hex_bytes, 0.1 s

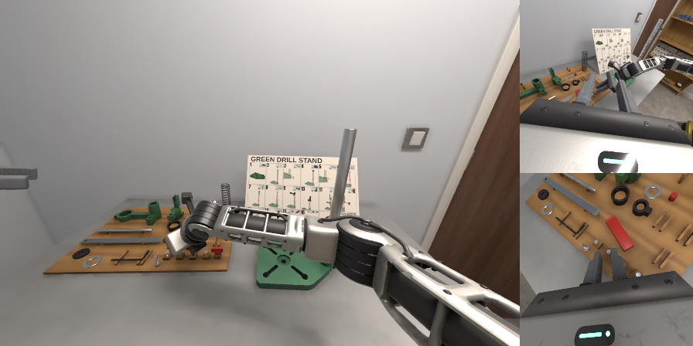R -225 365 391, -56 71 43, 63 1 78, 17. L -386 107 259, 75 26 61, 63 0 -77, 38. Base. Head -5 21. Camera 447, 0 36 93, 100 0 0

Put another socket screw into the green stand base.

80680280E800800800D8B800800800800800800A75800800800800800
